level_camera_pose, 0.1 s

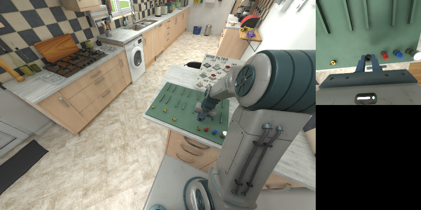R 277 585 377, 0 100 0, 89 0 -46, 18. Base. Camera 670, 0 76 65, 100 0 0
R569646344500600500589500454018 B500500500

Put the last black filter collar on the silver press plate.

R583644340500600500589500454007
